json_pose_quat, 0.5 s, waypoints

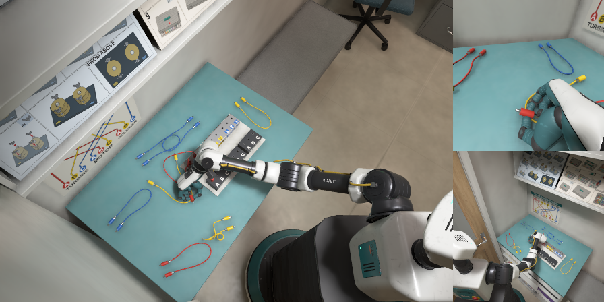R 573 -267 -3, -15 50 -85, 96 29 0, 1, tips 19 33 107, 19 54 108, 7 43 66, -10 41 59, -21 39 53. Base. Camera 497 86 1272, -5 -41 -91, -100 0 5
{"arm": {"position": [0.573, -0.267, -0.003], "rotation": [0.218, -0.574, -0.772, -0.165], "gripper": 0.001, "thumb": [0.019, 0.033, 0.107], "index": [0.019, 0.054, 0.108], "middle": [0.007, 0.043, 0.066], "ring": [-0.010, 0.041, 0.059], "little": [-0.021, 0.039, 0.053]}, "base": [0.000, 0.000, 0.000]}

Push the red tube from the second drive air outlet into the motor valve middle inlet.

{"arm": {"position": [0.572, -0.267, 0.030], "rotation": [0.215, -0.574, -0.774, -0.161], "gripper": 0.000, "thumb": [0.018, 0.036, 0.105], "index": [0.020, 0.047, 0.105], "middle": [0.007, 0.044, 0.064], "ring": [-0.010, 0.042, 0.056], "little": [-0.022, 0.041, 0.051]}}
